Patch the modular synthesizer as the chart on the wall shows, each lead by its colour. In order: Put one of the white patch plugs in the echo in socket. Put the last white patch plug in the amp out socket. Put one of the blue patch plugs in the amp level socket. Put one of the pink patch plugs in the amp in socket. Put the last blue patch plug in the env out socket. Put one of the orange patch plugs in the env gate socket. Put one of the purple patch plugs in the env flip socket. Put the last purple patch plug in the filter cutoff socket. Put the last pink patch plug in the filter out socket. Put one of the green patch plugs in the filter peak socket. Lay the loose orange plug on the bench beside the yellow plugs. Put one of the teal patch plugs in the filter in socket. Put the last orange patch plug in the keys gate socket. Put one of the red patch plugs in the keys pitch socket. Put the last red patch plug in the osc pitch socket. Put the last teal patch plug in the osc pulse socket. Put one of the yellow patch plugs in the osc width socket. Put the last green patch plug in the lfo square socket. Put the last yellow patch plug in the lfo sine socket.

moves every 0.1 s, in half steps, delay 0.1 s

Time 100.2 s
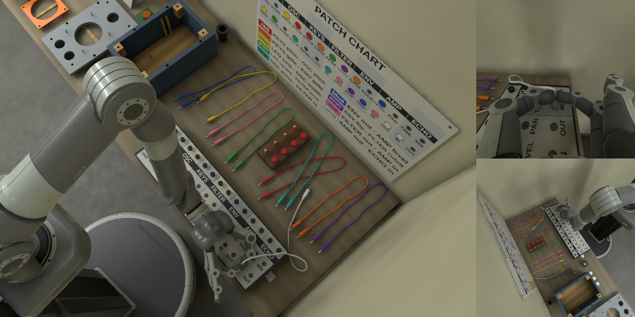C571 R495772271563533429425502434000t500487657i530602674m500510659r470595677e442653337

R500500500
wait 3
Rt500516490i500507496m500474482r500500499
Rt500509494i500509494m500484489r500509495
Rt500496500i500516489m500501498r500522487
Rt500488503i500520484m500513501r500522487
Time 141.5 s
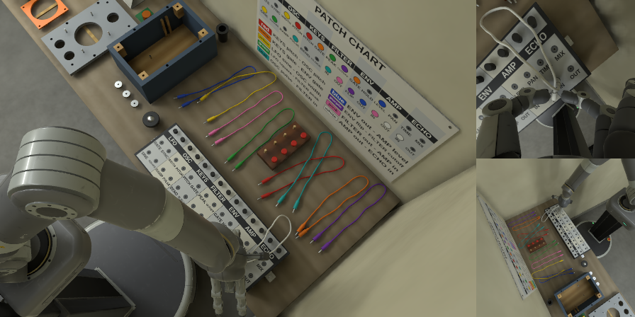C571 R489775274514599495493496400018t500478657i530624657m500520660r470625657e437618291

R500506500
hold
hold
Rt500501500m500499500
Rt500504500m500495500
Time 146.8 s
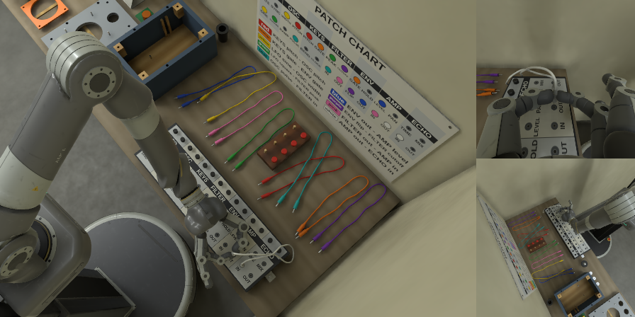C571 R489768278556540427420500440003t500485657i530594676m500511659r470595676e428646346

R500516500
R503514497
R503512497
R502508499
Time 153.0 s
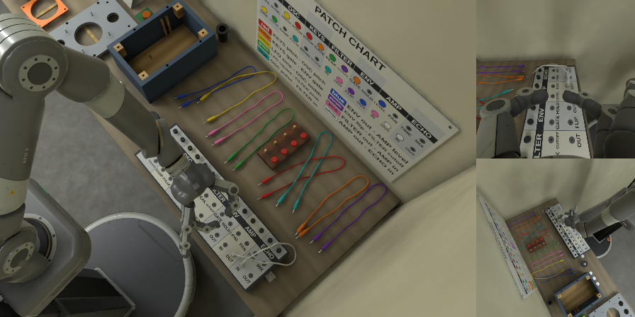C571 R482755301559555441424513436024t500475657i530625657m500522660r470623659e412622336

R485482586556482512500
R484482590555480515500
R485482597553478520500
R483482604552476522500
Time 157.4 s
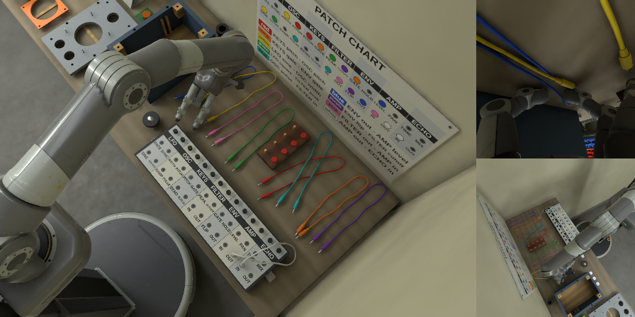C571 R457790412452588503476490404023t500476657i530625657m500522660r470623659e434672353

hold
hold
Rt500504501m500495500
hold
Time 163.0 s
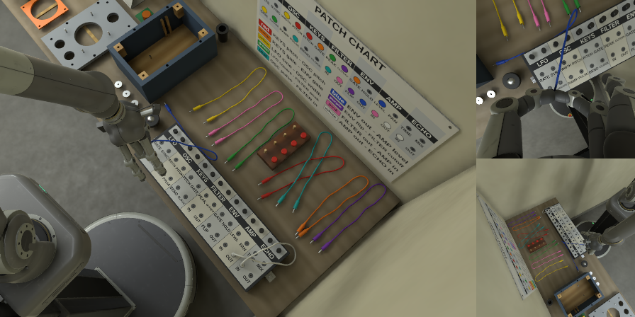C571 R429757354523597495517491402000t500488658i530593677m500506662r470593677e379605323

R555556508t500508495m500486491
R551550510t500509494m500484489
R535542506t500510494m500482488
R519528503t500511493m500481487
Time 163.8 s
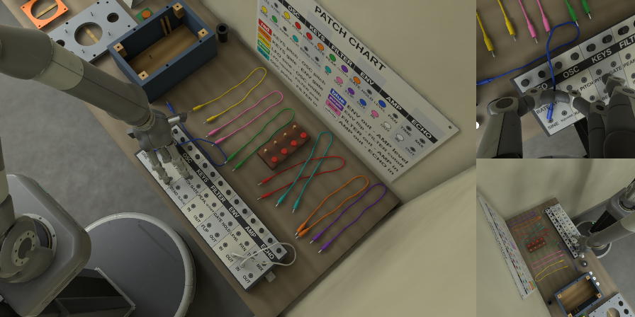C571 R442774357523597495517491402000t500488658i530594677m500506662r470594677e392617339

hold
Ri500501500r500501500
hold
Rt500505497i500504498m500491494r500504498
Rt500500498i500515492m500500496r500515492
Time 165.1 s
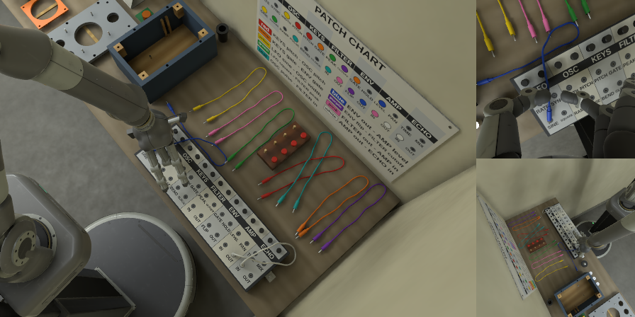C571 R442774357523597495517491402016t500480658i530623659m500519660r470624657e391617339

R500446500500500506500i500503497e512462444
R501442497499500518500i500503497e533464433
R502448499496502532500e550476441
R502458499492504544500e558496462
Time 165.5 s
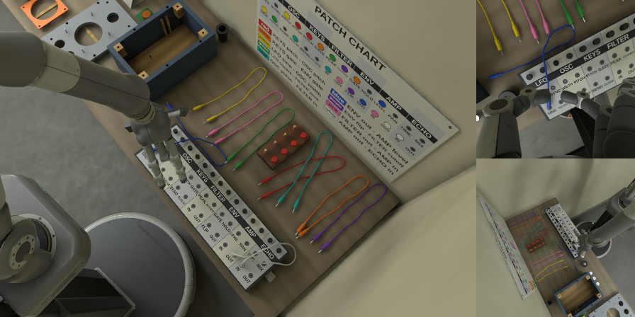C571 R442762356514599494517491402016t500480658i530621660m500519660r470624657e394610328

R498464501492504551500
R496468500494504554500i500503497
R494480500494502550500
R492506501494502539500
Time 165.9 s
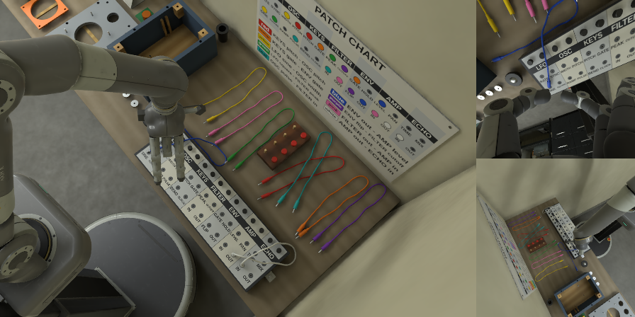C571 R441754356478597488517492402016t500479658i530620661m500519660r470624657e407611322

R491520499496502527500i500503497
hold
Ri500503497
Ri500503497
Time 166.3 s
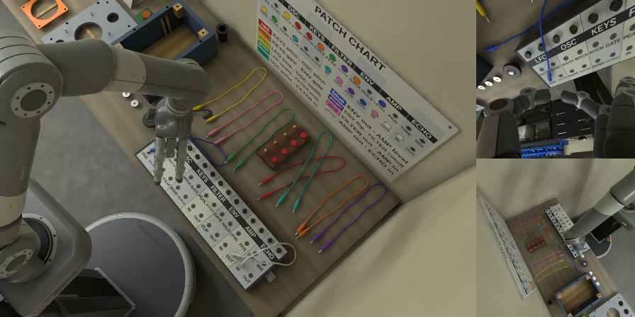C571 R439756356463592486518492402016t500479658i530618663m500519660r470624657e416617325

Ri500503497
R496510501i500503497
R487524501503498497500i500504496
R479540502503496492500
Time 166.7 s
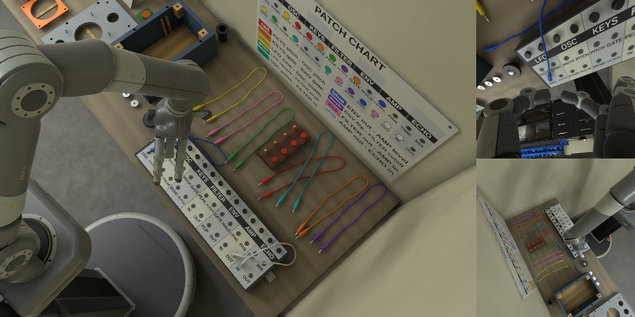C571 R438758356463592486518493402016t500479658i530616665m500519660r470624657e417617325

R475554503503496490500i500506495
R472560505503496490500
R473560502504496490500
R479550502503496492500i500505496
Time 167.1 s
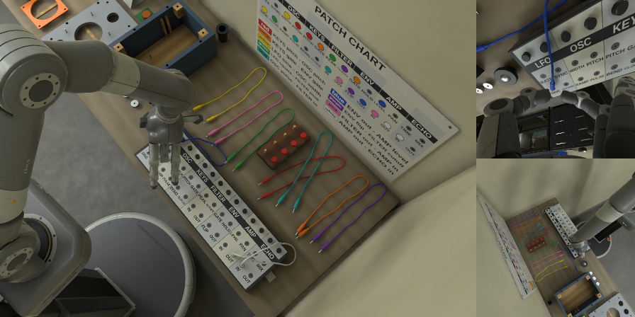C571 R433770357470594487521494402016t500479658i530618663m500519660r470624657e416620330

R487534501i500505496
R494522500501500497500i500505496
R496516500i500504496
R496510500i500503497
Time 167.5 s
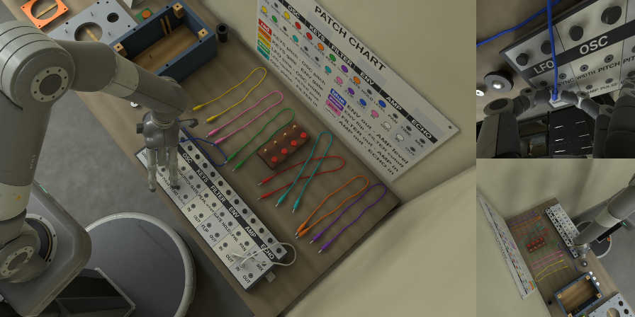C571 R430778357473595488522494403016t500479658i530622659m500519660r470624657e417623333

R498504501
R500502500
hold
Rt500499501
Rt500504501m500495501
hold
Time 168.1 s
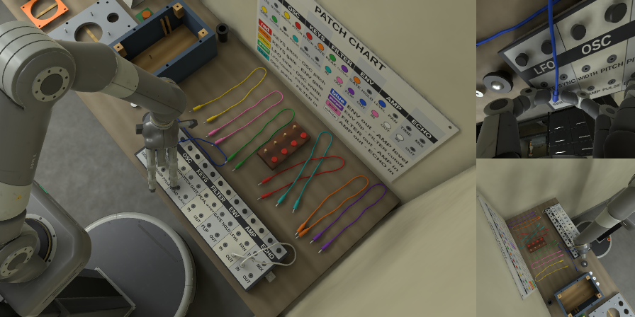C571 R430778357473596488522494403015t500480657i530625657m500519660r470624657e417624334

Rm500495500
Rt500503500m500494499
Rt500500499m500497498
Rt500504497i500495504m500491495r500496504
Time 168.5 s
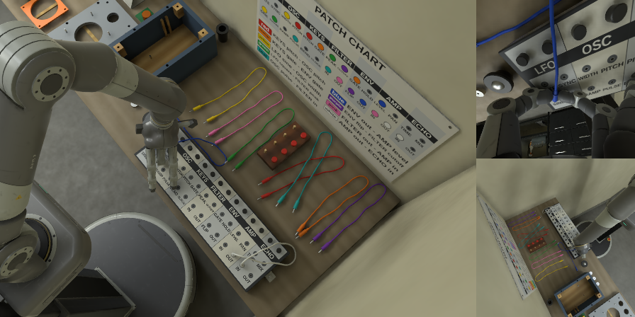C571 R430778357473596489522495403007t500484658i530625657m500514661r470624657e417624334

Rt500508495i500493506m500485491r500493506
Rt500510494i500492506m500483489r500493506
Rt500507496i500492506m500488493r500492506
R500496500t500508497i500492506m500488494r500492506
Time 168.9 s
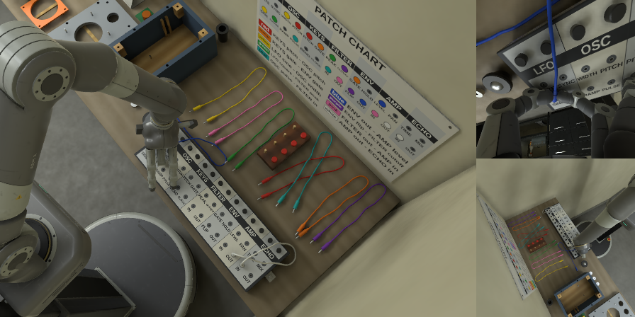C571 R430778357473596488522494403004t500484656i530620661m500511659r470618663e417624334

R498490501t500509496i500492506m500486492r500492506
R498486501t500510495i500492506m500484491r500492505
R500482500t500509495i500492505r500492505
R502476499t500506498i500492505m500490495r500492505
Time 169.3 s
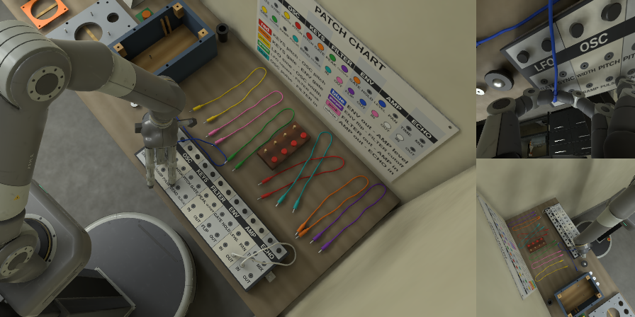C571 R430776357473596488522494403004t500485657i530611667m500512659r470608670e416623333

R500474500t500504498i500492505m500493496r500492504
R500472500i500492505m500493496r500495503
R500478500i500492504r500497501
R502490499i500493503m500492496r500497501
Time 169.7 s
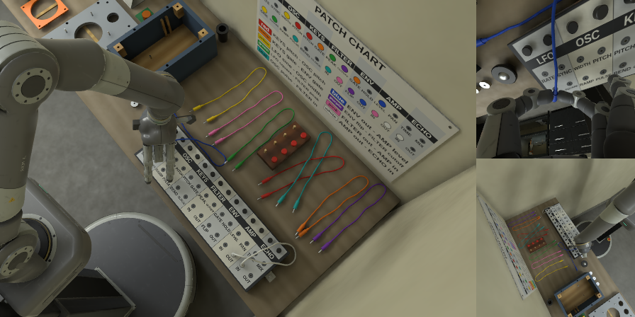C571 R430770357473596488522494403005t500484657i530602673m500512660r470600674e413619331

hold
R500500500i500497502r500497501
hold
R500490500t500506497i500499500m500489494
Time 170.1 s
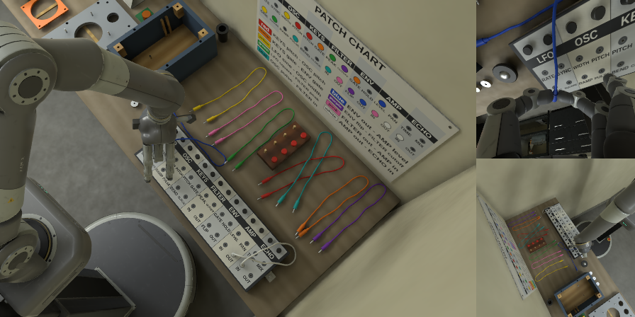C571 R430770357473596488522494403005t500484657i530596676m500512660r470596676e413618330

R501470502t500507496m500487493
R498436512499502496500t500508496
R495394530497506486500m500487493e433444456
R491376547496510474500t500510495m500484491e413440449
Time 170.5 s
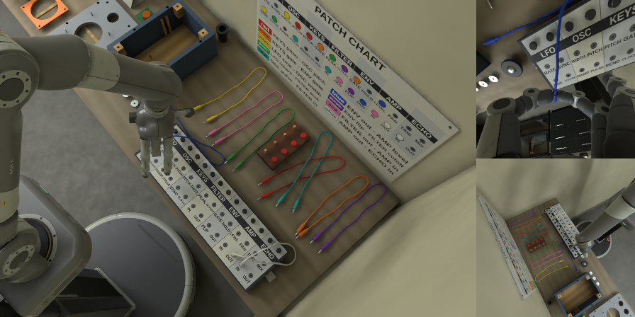C571 R430759359475596488520493402004t500485657i530595676m500512660r470595676e409614327

R489384558494514464500t500512494m500481489
R487394565492518458500t500513492m500479486
R489398569492520454500t500515491i500500501m500476484
R488394572490520448500t500516490m500474482
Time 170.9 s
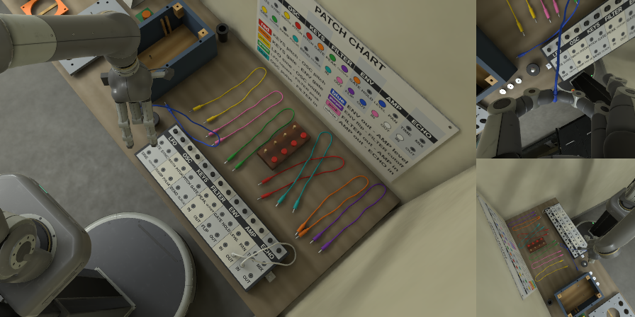C571 R428734372501599485505485401003t500485657i530595676m500512660r470595676e389603317

R487390574490522444500t500517489m500473481r500499500
R488382582491524439500i500499500
R486374589489526435500
R486368589488528432500
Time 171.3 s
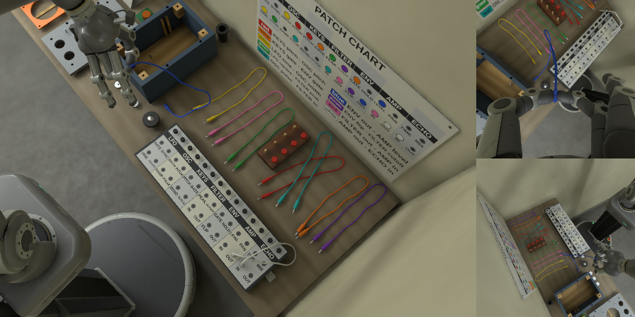C571 R427708388539589476481482404003t500486657i530595676m500512660r470594676e377603318

R488368582487528430500
R488368567488526432500
R495360541491524439500
R508354514493518451500
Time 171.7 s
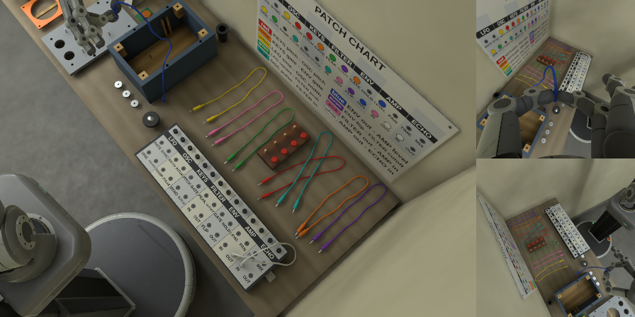C571 R425677403569559458454491412003t500486657i530595676m500512660r470594676e363613335

R529350493494510470500
R553356477497504486500
R578374463498502494500
R601404451
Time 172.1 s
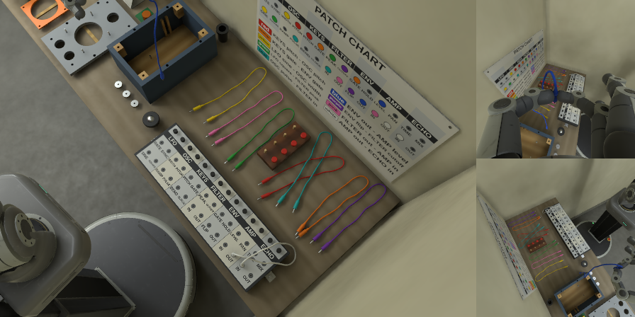C571 R433645401575546452447498415003t500486657i530595676m500512660r470594676e359616338

R625444441
R645478431
R665494421
R677500414
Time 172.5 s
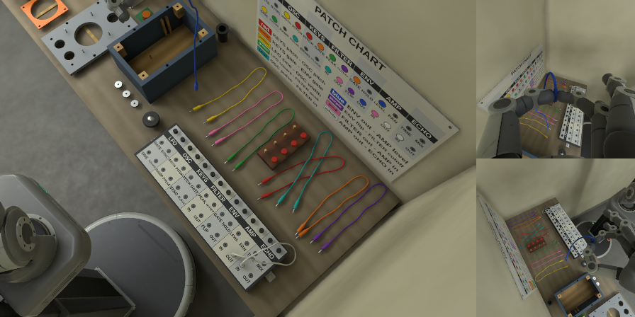C571 R462634387575545451446497416003t500486657i530595676m500512660r470594676e369610331

R682500412
R684500411
R682502412
R679512414
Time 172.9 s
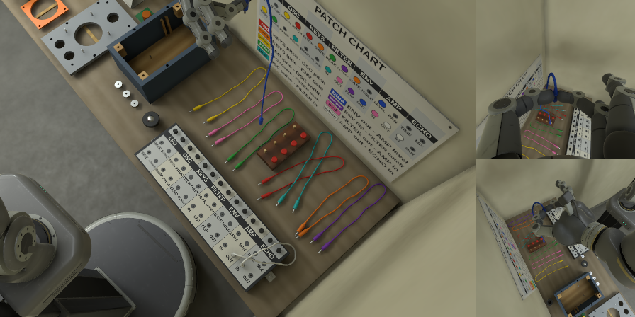C571 R502634367574545451446497416003t500486657i530595676m500512660r470594676e384608327

R670534419
R653562426e582524502
R632596437e574528503
R608624446e564532509
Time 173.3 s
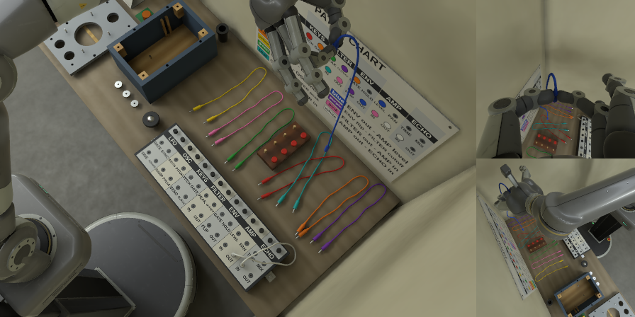C571 R538644350574545450446497416003t500486657i530595676m500512660r470594676e403613329

R580642457e551534514
R549632465e533528513
R512594476e509510507
R488560481
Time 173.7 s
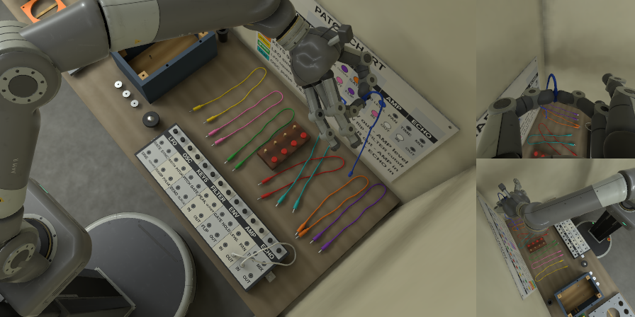C571 R554672340575545451446497416003t500486657i530595676m500512660r470594676e415620331

R480546482
R483548483t500515490i500499501m500476484r500499501e480506521
R487548484t500511493i500495502m500481489r500496502e464524551
R483546485t500508495i500494502m500486492r500495502e459534564
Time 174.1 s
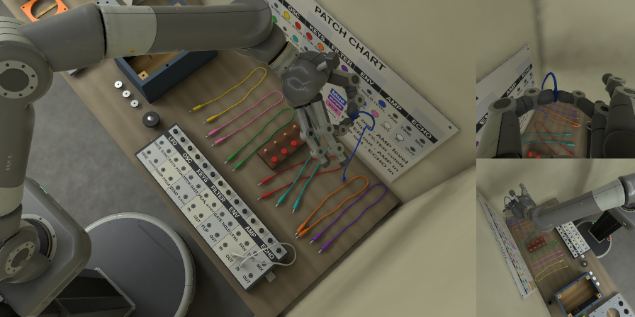C571 R550683336575545452447498415003t500486657i530594677m500512660r470594676e412620334

R470548478i500498501m500486493r500498501e449540568
R456556466i500502499r500501500e438546570
R448560461i500503499r500503499e436550566
R444562462i500503499e442550560
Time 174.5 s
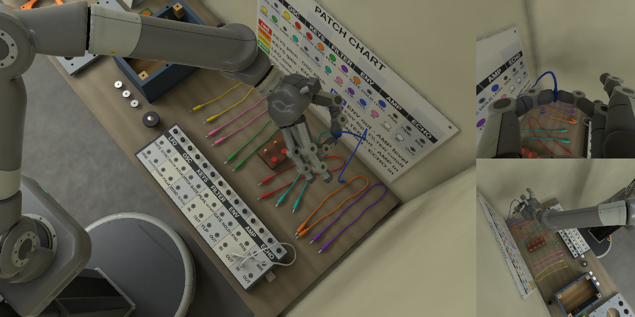C571 R543695330576545452447498415004t500485657i530592677m500512660r470592678e400629348

R440570457t500510494m500482490r500502499e442556555
R417600438t500512492m500480487r500502499e430578562
R392626423t500514491m500476484e420598564
R377636413t500513492m500479486e420608558
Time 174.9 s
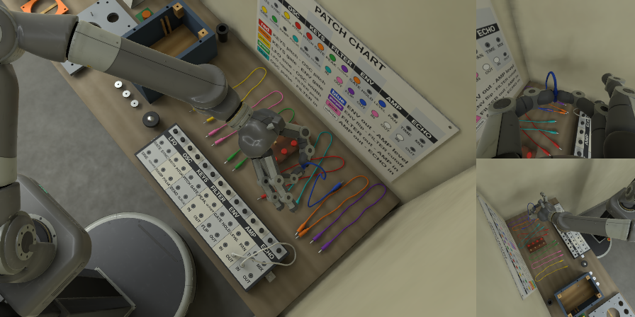C571 R526715318576545452447498415003t500485657i530594677m500512660r470594677e386643362

R373640409t500514491m500476485e429608543
R386632414t500516489m500474482
R402622427t500517489m500473481
R432608449e489568515
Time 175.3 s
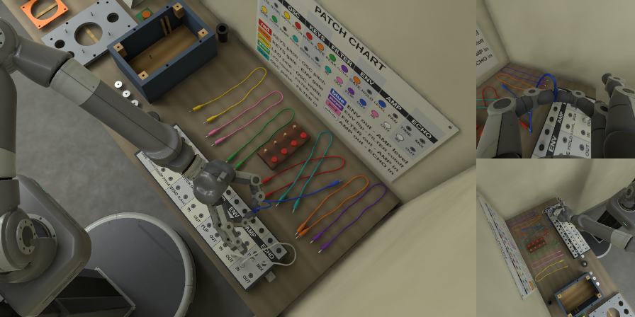C571 R500745300576544452448498415003t500485657i530594677m500512660r470594676e369668372

R460594469e508554510
R481576486e517544504
R494554496e514532503
R498528501t500516489m500474482e512508502
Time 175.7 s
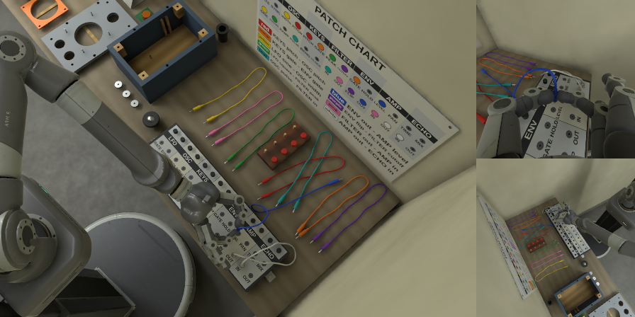C571 R492762294576544452447498415003t500486657i530594677m500512660r470594676e368683375

R501510502t500514491i500499500m500476485r500499500e509494501
Rt500512492m500479487r500499501e506492500
Rt500509495i500497501m500484491r500497501
Rt500507496i500499501m500487493r500498501
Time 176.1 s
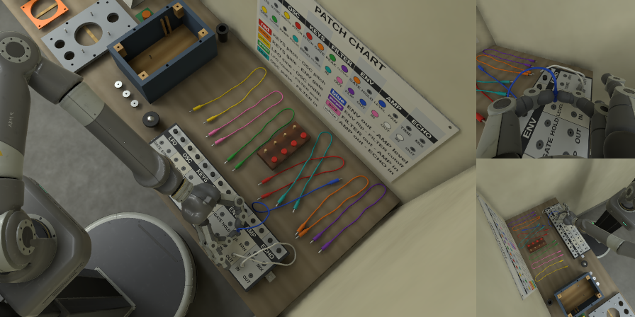C571 R492766294575545452447498415003t500485657i530593677m500512660r470594677e370685375

Rr500499500
R500502500t500508495i500501499r500502499
R500516500500502496500e494524502
R500530500503504490500
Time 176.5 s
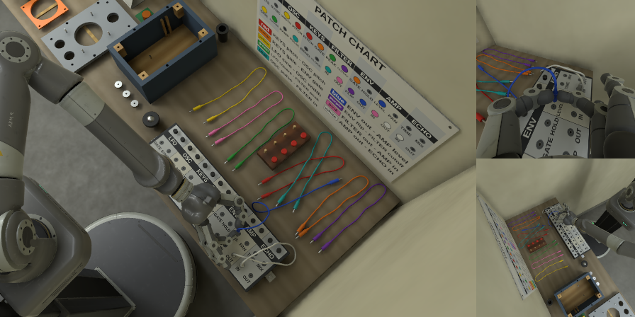C571 R492766294575544452447498415003t500485657i530592677m500512661r470593677e370685375

R500530500t500509495i500502499m500486492
R501520502t500511493m500483489r500501500
R503516501t500512492m500480487e507504501
R504514500t500514491m500477485e515500500
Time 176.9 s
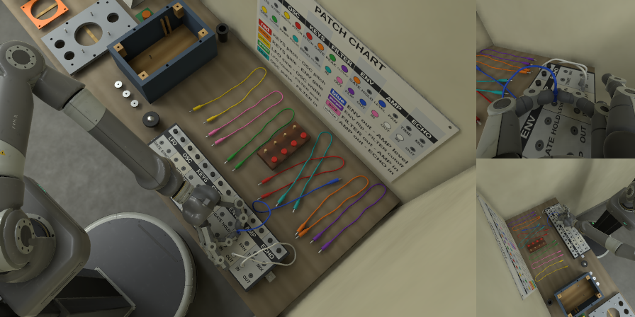C571 R492772294576542451445501416003t500485657i530594676m500512660r470598675e368694375

R502508499t500515490m500475483e509498501
R503506501t500517489m500473481e504500500
R503506501e504500500
R501508502e504500500
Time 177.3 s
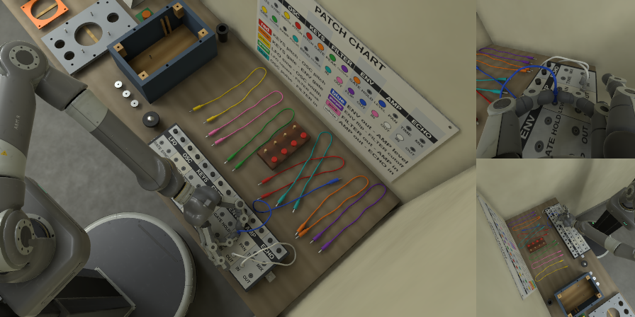C571 R492773294576542451445501416003t500485657i530594676m500511660r470599674e369694375

Re504500500
R500506500
R502508499
hold
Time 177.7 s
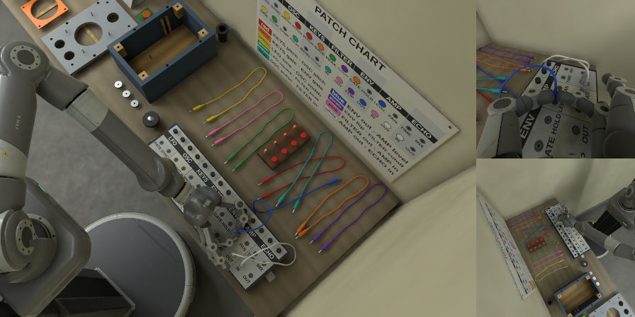C571 R492774294576542451445500416003t500485657i530594676m500511660r470599674e370694375

R501510502
hold
R501510502
hold
hold
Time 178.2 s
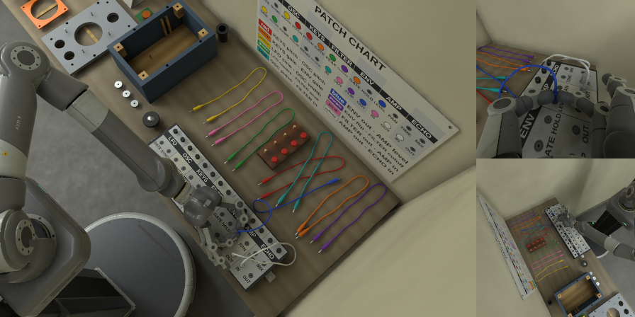C571 R492774294576542451445500416003t500485657i530594676m500511660r470599674e370694375

R502500499500500500500
hold
hold
hold
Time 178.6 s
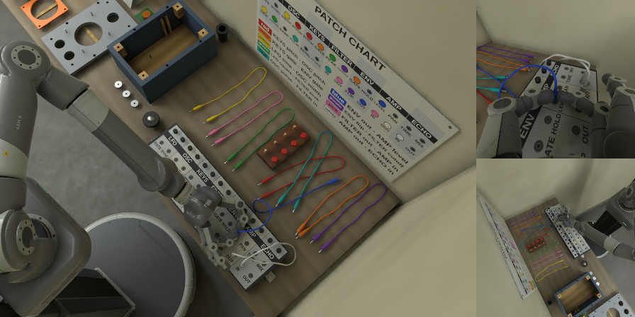C571 R492774294576543450445499416003t500485657i530594676m500511660r470599674e370693375

hold
R500500500500500500500
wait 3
Rt500515490m500477484r500496502
Rt500506496m500489494r500498501
Rt500499500m500500501r500500501
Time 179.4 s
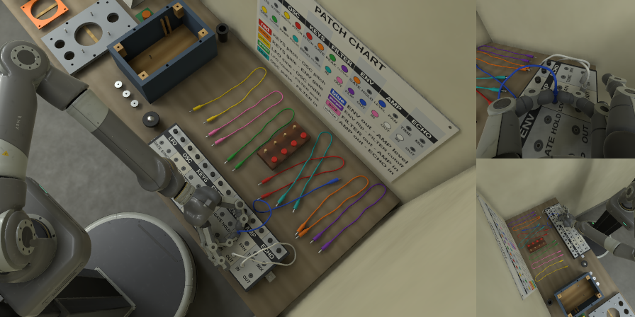C571 R492774294576542450446499416003t500485657i530594676m500511660r470599674e370694375

Rt500498500m500501500r500499500
Rt500497500m500503500r500499500
Rt500497500m500503499r500499500
Rt500497500i500502499m500503499r500501499
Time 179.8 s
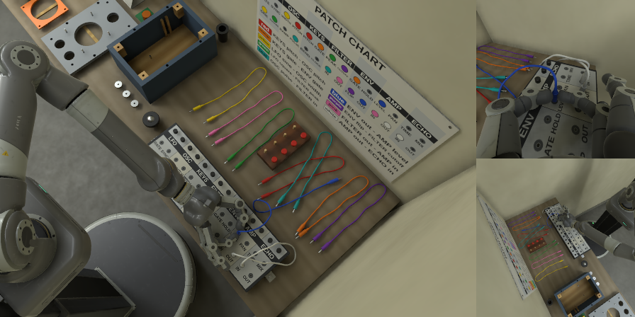C571 R492774294576542451446499416008t500483657i530594676m500514661r470599674e370694375

Rt500499500r500501500
Rr500501500
R501496497502506499500
R504490499504512499500
